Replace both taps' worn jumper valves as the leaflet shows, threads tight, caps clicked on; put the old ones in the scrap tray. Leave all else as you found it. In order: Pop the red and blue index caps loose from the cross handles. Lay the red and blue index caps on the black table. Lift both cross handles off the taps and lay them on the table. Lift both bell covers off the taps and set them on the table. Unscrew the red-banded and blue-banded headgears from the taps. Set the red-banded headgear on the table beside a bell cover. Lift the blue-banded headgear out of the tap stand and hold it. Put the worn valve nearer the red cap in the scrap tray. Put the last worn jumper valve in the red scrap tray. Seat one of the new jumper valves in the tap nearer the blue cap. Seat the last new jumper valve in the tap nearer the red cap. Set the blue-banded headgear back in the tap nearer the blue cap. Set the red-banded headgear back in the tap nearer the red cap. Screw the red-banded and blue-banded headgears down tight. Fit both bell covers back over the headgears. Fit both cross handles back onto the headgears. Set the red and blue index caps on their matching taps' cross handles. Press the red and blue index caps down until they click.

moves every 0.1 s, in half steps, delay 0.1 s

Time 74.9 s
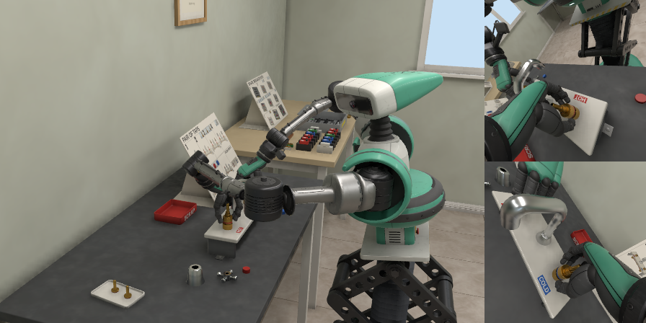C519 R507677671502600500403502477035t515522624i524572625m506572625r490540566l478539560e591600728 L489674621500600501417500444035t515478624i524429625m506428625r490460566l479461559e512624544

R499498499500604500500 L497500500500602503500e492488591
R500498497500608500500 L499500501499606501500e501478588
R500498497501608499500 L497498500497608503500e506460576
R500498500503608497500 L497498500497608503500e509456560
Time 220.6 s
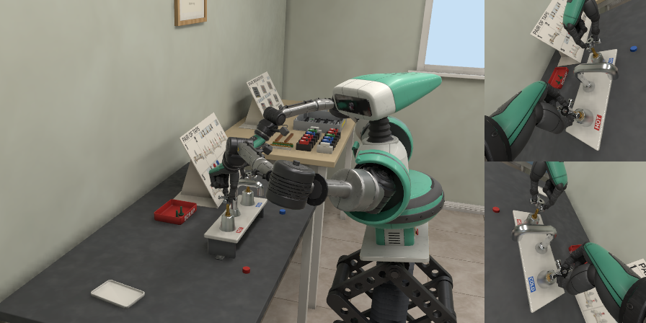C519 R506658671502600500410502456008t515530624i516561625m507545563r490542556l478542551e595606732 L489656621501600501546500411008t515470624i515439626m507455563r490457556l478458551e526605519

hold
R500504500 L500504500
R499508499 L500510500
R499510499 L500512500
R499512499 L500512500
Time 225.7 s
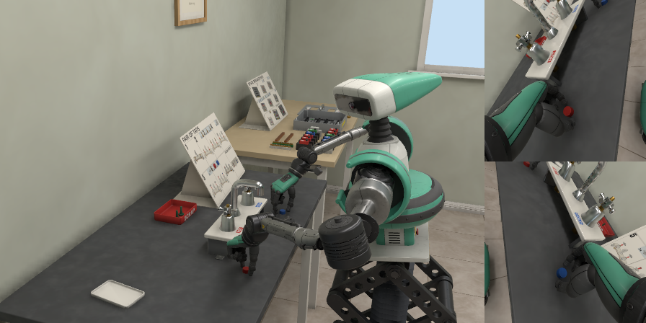C519 R539699690501600500411501455020t515522624i515571626m506544574r490541566l478539560e633627737 L504698586500600501546501411020t516477624i515429625m507456574r490460566l479461560e553627493

hold
hold
R500502500t500503500i500496500 L500502500t499498500i500503500
R500500500t500505500i500494500 L500498500t499496500i500505500
Ri500493500
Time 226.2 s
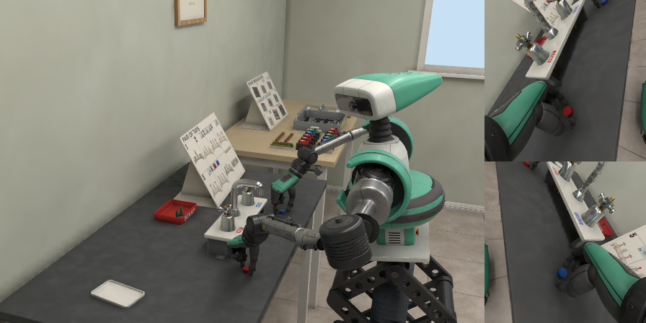C519 R539699690501600500411501455020t515523624i515572626m506544574r490541566l478539560e633627736 L504698586500600501546501411020t515477624i515428625m507456574r490460566l479461560e553627493

R501500501t500505500i500493500 Lt500496500i500506500
Rt500504500i501493500 Lt500497500i500505500
Rt500504500i501492499 Lt500497500i500505500
Rt501500500i500495499 Lt500497500i500506500
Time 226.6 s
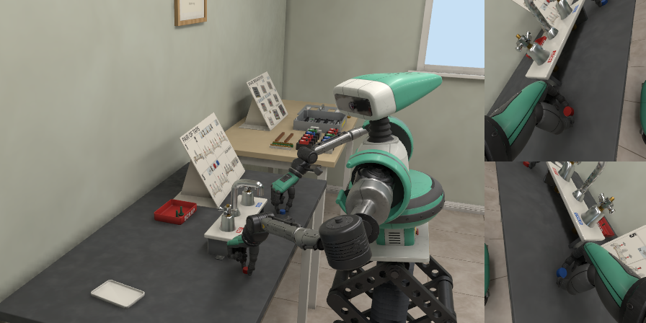C519 R539699690501600500411501455010t515529624i515565626m506544574r490541566l478539560e633627736 L504698586501600501546501411012t515472624i515435626m507456574r490460566l479461560e553627493

Rt501505499i501493498m500500499r500500499l501500499 Lt500501500i500501500
Rt501508498i501492498m500500497r500500497l501500497 Lt501496499i501505498m500500499r500500499l500500499
R500498500 L500498500t501493498i501507497m500500497r500500497l500500497
R500484500t500509498i501492498m500500497r500500497l501500497 L500484500i501506498
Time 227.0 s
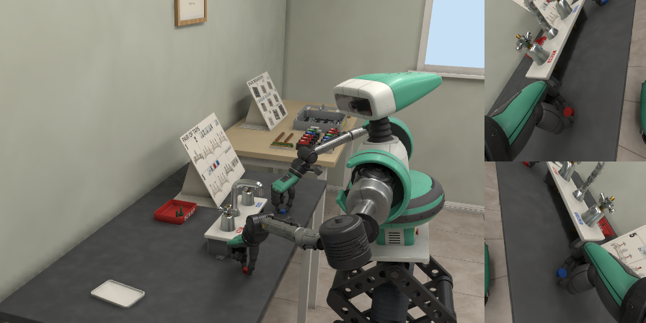C519 R539699690501600500411501455009t515529625i515562626m506544573r490541565l479539559e633627736 L504698586501600501546500411010t515472624i515438626m507456574r490460566l479461559e553627493

R499464499m500500497r500500497l501500497 L499466501t500492499i501506499m500500497r500500497l501500497
R488438492m500500497 L497442509m500500497r500500497
R475420485t501508498m500500497r499500497l500501498 L491422519m500500497l501499498
R459410476 L484412535i501507498m500500497r500500497l500499498
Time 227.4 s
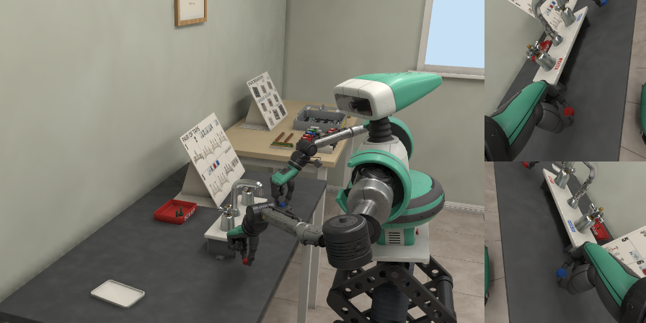C519 R538689689501600500411501455009t514529625i515562626m507544569r491540561l480539555e634626736 L504688587500600501546501411009t515471625i516438626m507456570r490460561l479461556e554626492

R448410471m500500497r500501498l500501499 L478412550
R439412466 L473416562m500500497r500499498l500499498
R436414463m500500497l500501499 L470420568
R435416461r499501499l500501499 L470424570500498500500
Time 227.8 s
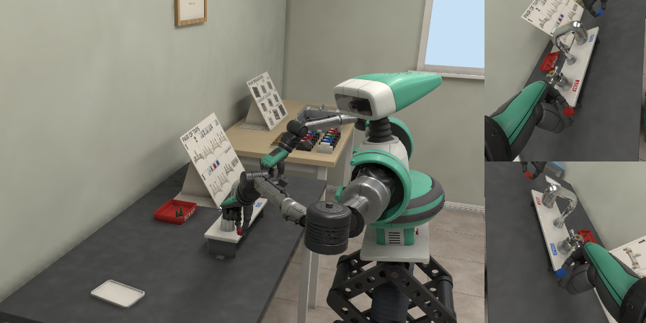C519 R526670682501600500411501455009t515529625i515562626m507544566r490541559l479540553e621620738 L499669598501600501546500411009t515471625i516438625m507456567r490459559l479459553e544621498

R432422462 L469428575t501493498m500500498r500499499
R431438460 L468440576
R433462463e428448474 L470458573e456446565
R454498473e454460479 L477488555
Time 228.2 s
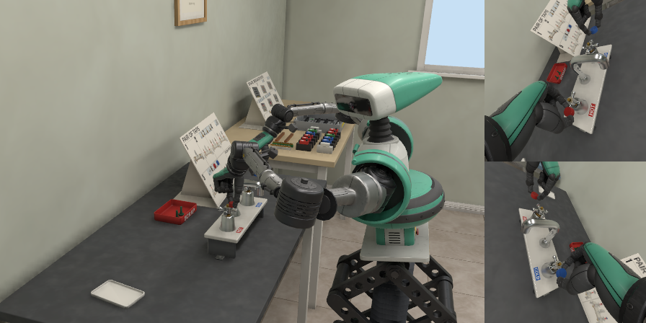C519 R511655674502600500411502455009t515529625i515562626m507544564r490542558l478541553e602612735 L492655615501600500546500411009t515471624i516438625m507456564r490458558l479459553e530613511

R477526487e474492490 L487514532
R491530495 L496520513
L499508504
hold
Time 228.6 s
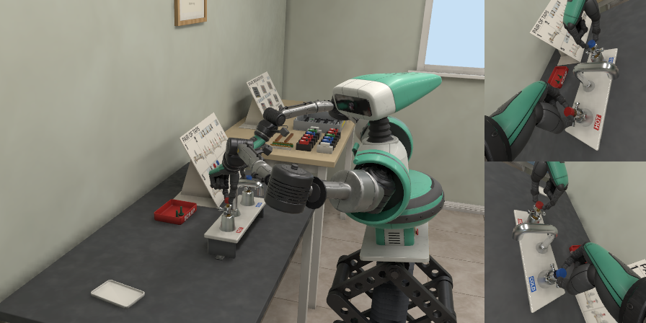C519 R506659671502600500411502455009t515529625i515562626m507544564r490542558l478541553e595608733 L489657621501600500546500411009t515471624i516438625m507456564r490458558l479459553e525608518

L501500499
R501500501500502500500
hold
R500500500
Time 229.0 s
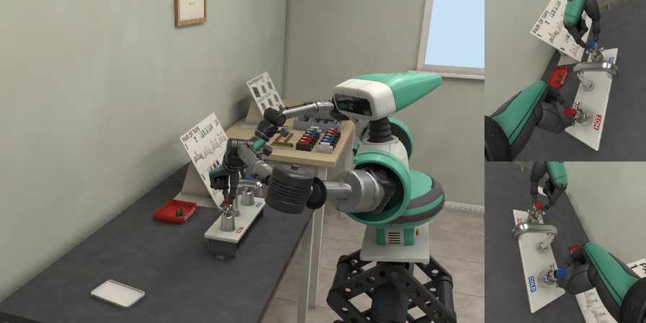C519 R506659671501600500410501456009t515529625i515562626m507544564r490542558l478541553e595608733 L489657621501600501546500411009t515471624i516438625m507456564r490458558l479459553e525608518

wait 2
R499502499 L500502500
R499504499 L500504503
R499510499 L500508503
R500512500 L499512501
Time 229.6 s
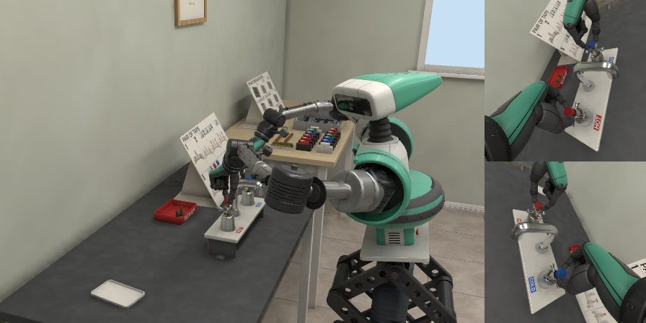C519 R506660671501600500410501456009t515529625i515562626m507544564r490542558l478541553e595608732 L489658621501600501546500411009t515471624i516438625m507456564r490458558l479459553e525608518

R500514500 L500514500
R500512500 L501512499
R501508499t502508498r500501499 L501506499
hold
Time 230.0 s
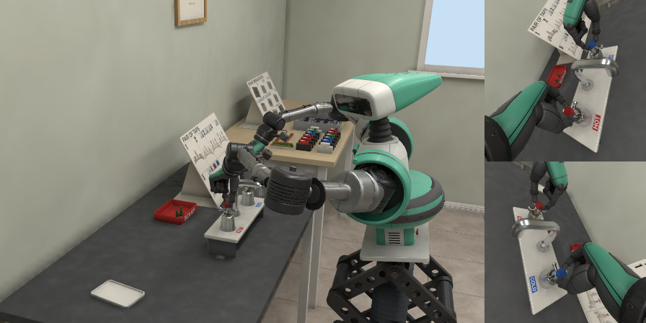C519 R506662671501600500410501456009t515529625i515562626m507544564r490542558l478541553e594609733 L489660621501600501546500411009t515470624i516438626m507456564r490458558l479459553e524609519

hold
R500500500
hold
hold
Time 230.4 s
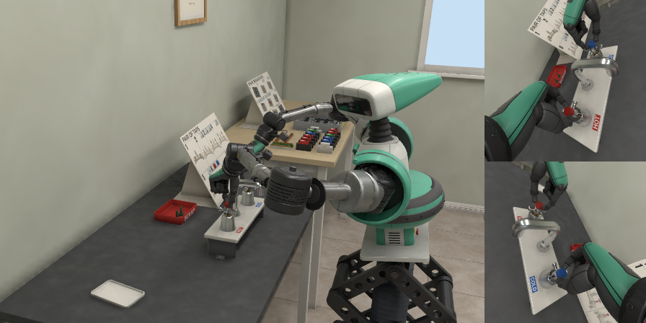C519 R506663671501600500410501456009t515529625i515562626m507544564r490543557l478541552e595609733 L489661621501600501546500411009t515470624i516438626m507456564r490458558l479459553e524609519

L500500497
hold
hold
hold
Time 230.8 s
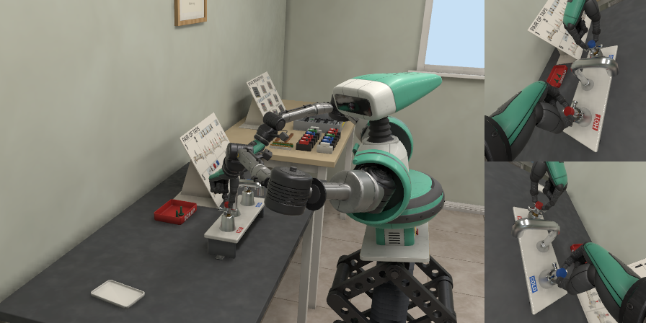C519 R506662671501600500410501456009t515529625i515562626m507544564r490543557l478541552e595609733 L489661621501600501546500411008t515470624i516437626m507456564r490458558l479459553e525609518

Rt501504499i501496499 L500498500t500497499i500504499
R500498500t499500500i500499500 Lt500501500i500501500
Rt500499500i500501500 L500496500i500499500
R500496500t500498500i500502500 Lt500502500i500498500
Rt500498500i499502500 L500496500t500502500i500498500
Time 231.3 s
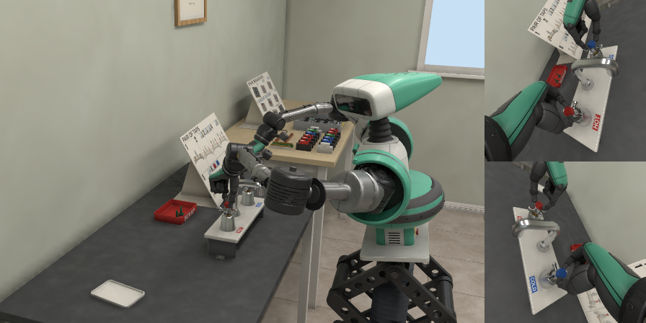C519 R506662671501600500410501456011t515528625i515563626m507544564r490543557l478541552e595609733 L489660621501600501546500411010t515471624i515436626m507456564r490458558l479459553e524609518

R500494500t500498500i499503500 L501494499t500503500i500497500
R503486500t500496500i500506500m500499503r500500502l500499502 L501486499t500504500i500495500m500501503r500500502l500501502
R504480498t500497500m500497504l501498503 L503480497m500501505
R503484500m500500506r500497504l501498503 L503486497m499500506r500503504l500501505
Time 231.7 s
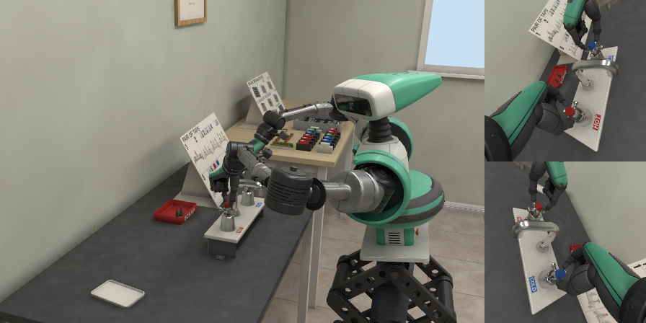C519 R506661671501600500410501456015t515525625i515567626m507544565r490543558l478541553e595609733 L489659621501600501546500411015t515474624i515432626m507456565r490458558l479459553e525609518

Rm500500506r500499503l501498503 Lm499500506r500503504
Rm499501505l500500502 Lm500500502l500501504
Rr500500502l500500502 Lm500500502r500500502l500500502
Rt500504500i500494500m500501502r500499504l500501503 Lt500498500i500505499m500500503r500499503
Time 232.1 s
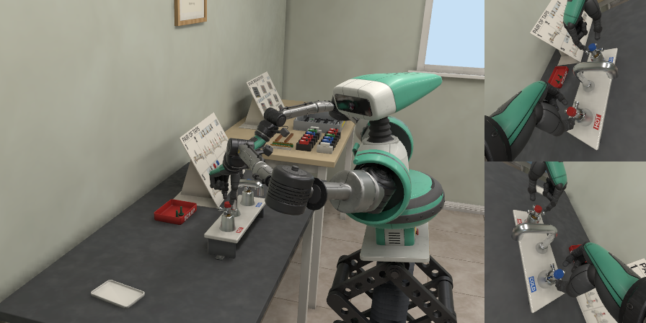C519 R506659671501600500410501456018t515523625i515571626m507543572r490541562l479538557e595608733 L489657621501600501546500411018t515476624i515429626m506457572r490461563l478461558e525608518

R501502499t500506500i500492500 L500500500t500496500i500507499l501500501
Rt500506500i500492499 L500502500t500496500i500506500
R500502500t500505500i501492499 Lt500496500i500504500
Rt500505500i501493500 Lt500496500i500504500
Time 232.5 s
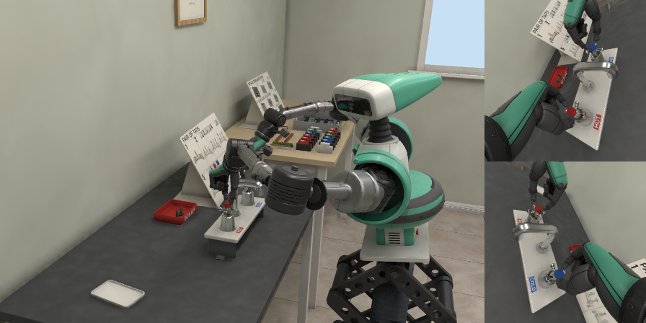C519 R506659671501600500410501456011t515528625i515565626m507544574r490540565l478539560e595608733 L489657621501600501546500411013t515474624i515435625m506457574r490460566l479461559e525608518

Rt500505500 Lt500496500i500505500
Rt500505500i500497500 Lt499496500i500505500
R500504500t500502499i500497499 L500504500t500496500i501505500
R500510500t500506498i501494498m500500499r500500499l500500499 L500510500t500496500
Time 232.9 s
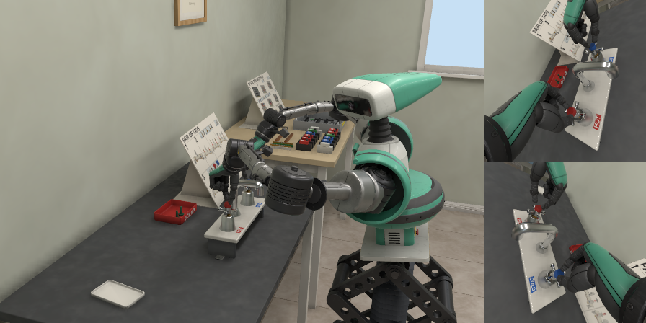C519 R506659671501600500410501456002t515534625i516557626m507544574r490540566l478539560e595608733 L489657621501600501546500411005t515469624i516440626m506457575r490460566l479461560e525608518

R500512500t500502500i500501500m499500500r500500501l501500500 L500512500t500496500i500502500
R503514500t500503499i500497499r500501500 L501516499t500499500i500502500
R503520500t500508498i501492497m500500498r500501498l500500498 L501520499t500495499i501508498m500500498r500499499l500500499
R501524501t501512496i502486495m501500497r500500497l500500497 L500524497t501494498m500500497r500500497l500500498
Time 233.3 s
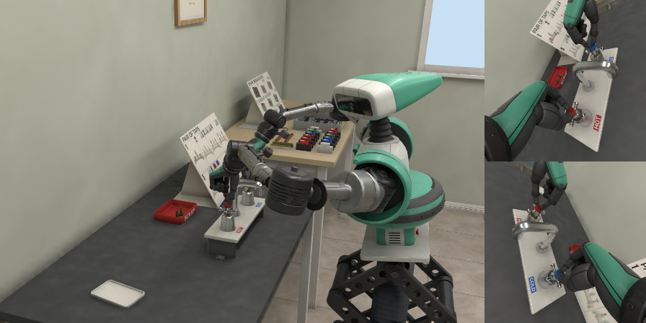C519 R506660671500600500410500456000t515538624i516556625m506544574r490540566l479539560e595609733 L489658621500600502546502411000t515465624i516443626m506457575r490460566l479461560e525609518

Rr500500497 Lt501492498i502508497m500500497l500500497
Rm500500497r500500497l501501497 Lt501493498i502508497m500500497r500500497
Rm500500497r500500497 Lt501493498i502510497m500500497r500500497l501500497
Rt501511496i502487495m500500497r500500497l501501498 Lt501492497i502512496m500500497r500500497
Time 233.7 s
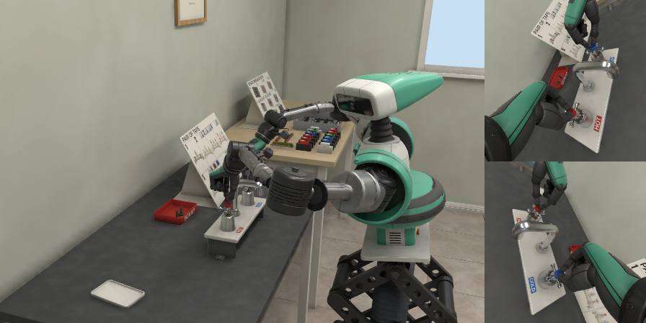C519 R506660671499600500410499456000t515538624i516555625m507544571r490541563l479539557e595609733 L489658621499600503546503411000t515462624i516445625m506457572r490460563l479461557e525609518

R501524501t501510497i502489496m500500497r500500497l500500498 Lt501491497i502513496m500500497r500500497l500499498
R501518501t501509497 L501518496i502513495l500500498
R503490503t501503498i501496498m500499500r500500501l501500500 L503490494t500497498i500505497m500500501r500499500l501500500e504488498
R506454508t500490500i499510500m500499504r500500504l501499503 L502454489t500511501i499491500m500501503r500499504l500501503e507482498
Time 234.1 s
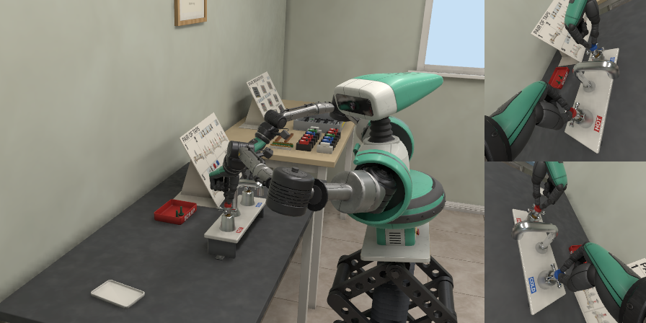C519 R506660671500600500410500456000t515537624i516555625m507544567r490540559l479540553e595609733 L489658621499600503547503412000t516460623i517445626m506457567r491460560l479460554e525609518

R518418528t500480501i499518500m500498505l500499506 L497418468t499522502i498478501m500500502r500501504e520480481
R531410545t499481502i498520501l500499505 L496410445t499520501i498479501m500500502e530486468
R533426550m500500502r500500502 L496426442t500512500m500500502r499500502l500500502
R526452543t500496500i500504500m500501502r500500502l500500501 L494452451i500496500m500500502
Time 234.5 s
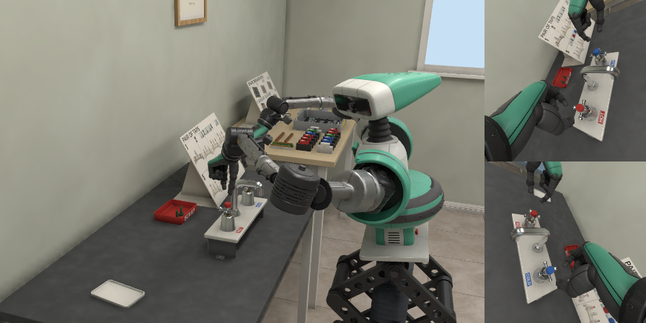C519 R509647677501600500410501456019t515523624i515571625m507542572r490540563l479539558e601607734 L489645614500600501546501411019t515477624i515429626m506457570r491461563l479461557e529606514

R511478526m500502502r500500502 L492478471m500499503r500500502
R502494510r500500502 L495494490r500499502l500500502
hold
Lm500500501
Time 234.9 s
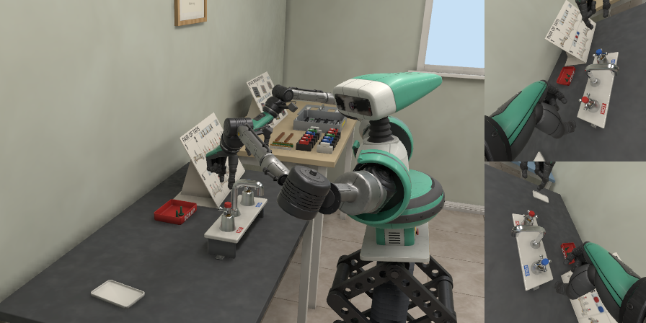C519 R512640683501600500410501456025t515519624i515575625m507544574r490540565l479539560e605607735 L488638608501600501546501411026t515482624i515425625m506456573r490460566l478461559e532607510

hold
hold
L500500500
hold
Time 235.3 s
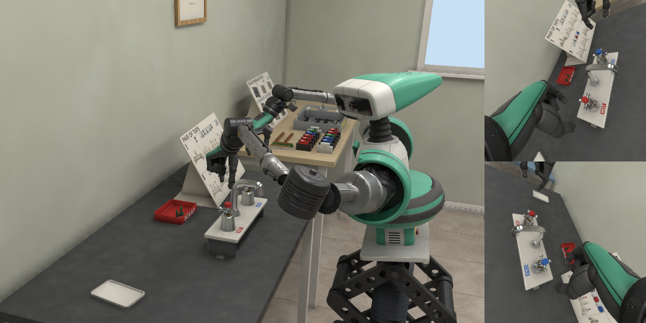C519 R512640683501600500410501456025t515519624i515575625m507544574r490540566l479539560e605607735 L488638608501600501546500411026t515482624i515425626m506456574r490460566l478461560e532606510

hold
hold
hold
hold
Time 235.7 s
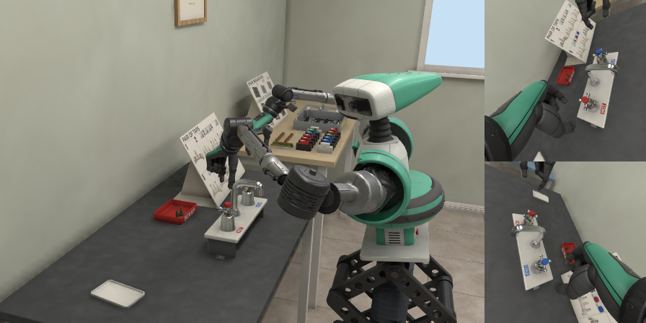C519 R512640683501600500410501456025t515519624i515575625m507544574r490540566l479539560e605607735 L488638608501600501546500411026t515482624i515425626m506456574r490460566l478461560e532606510

hold
hold
hold
hold
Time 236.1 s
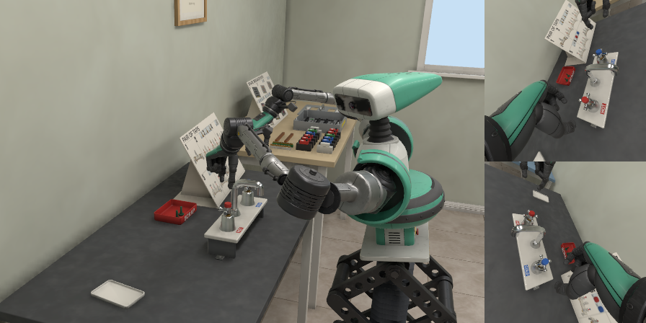C519 R512640682501600500410501456025t515519624i515575625m507544574r490540566l479539560e605607735 L488638608501600501546500411026t515482624i515425626m506456574r490460566l478461560e532606510

done
